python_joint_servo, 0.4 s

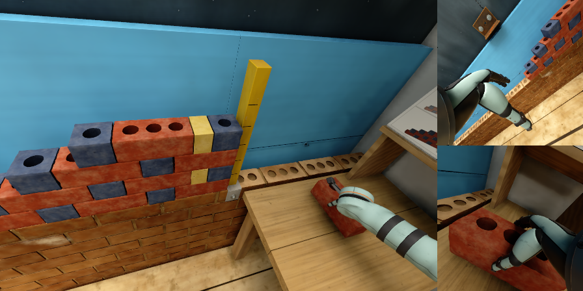R joints 3 66 2 92 38 -82 145, 450 -660 623, 36 -16 -92, -12 -99 12, 81, tips 11 -4 104, 17 91 101, 2 89 105. L joints -67 75 125 115 150 -105 45, 319 454 1076, 0 1 -100, -100 0 0, 81, tips 13 10 103, 18 -89 104, 3 -90 105. Torso joints 93. Base. Head -22 23. Camera 264 -38 1190, 66 -34 -67, -35 -93 13
right.servo_j([0.054, 1.160, 0.031, 1.601, 0.667, -1.428, 2.532])
right.gripper.move(0.081)
right.move_thumb(0.011, -0.004, 0.104)
right.move_index(0.017, 0.091, 0.101)
right.move_middle(0.002, 0.089, 0.105)
left.servo_j([-1.162, 1.316, 2.182, 2.008, 2.614, -1.830, 0.788])
left.gripper.move(0.081)
left.move_thumb(0.013, 0.010, 0.103)
left.move_index(0.018, -0.089, 0.104)
left.move_middle(0.003, -0.090, 0.105)
torso.move(0.093)
base.move(0.000, 0.000, 0.000)
head.move(-0.385, 0.402)

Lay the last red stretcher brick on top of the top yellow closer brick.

right.servo_j([0.031, 1.174, 0.061, 1.637, 0.694, -1.460, 2.537])
right.gripper.move(0.067)
right.move_thumb(0.013, 0.028, 0.103)
right.move_index(0.017, 0.071, 0.105)
right.move_middle(0.004, 0.074, 0.106)
left.servo_j([-1.157, 1.313, 2.173, 2.008, 2.612, -1.827, 0.782])
